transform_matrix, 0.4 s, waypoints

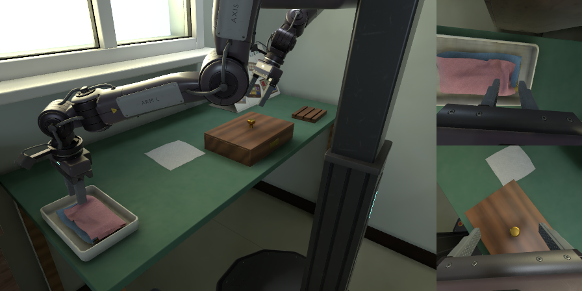R 274 -181 183, 27 38 -88, 82 -57 0, 110. L 431 410 54, 10 -1 -99, 99 -7 10, 35. Base. Camera -196 668 482, 53 -72 -45, -81 -59 0
right matrix: 0.508 0.818 0.269 0.274 0.724 -0.575 0.381 -0.181 0.467 0.001 -0.884 0.183; gripper: 0.110
left matrix: 0.066 0.992 0.103 0.431 0.998 -0.066 -0.007 0.410 0.000 0.103 -0.995 0.054; gripper: 0.035
base: 0.000 0.000 0.000

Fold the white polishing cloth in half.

right matrix: 0.508 0.818 0.269 0.274 0.725 -0.575 0.380 -0.181 0.466 0.002 -0.885 0.183
left matrix: 0.204 0.978 0.036 0.432 0.979 -0.204 -0.009 0.391 -0.002 0.038 -0.999 0.093; gripper: 0.040
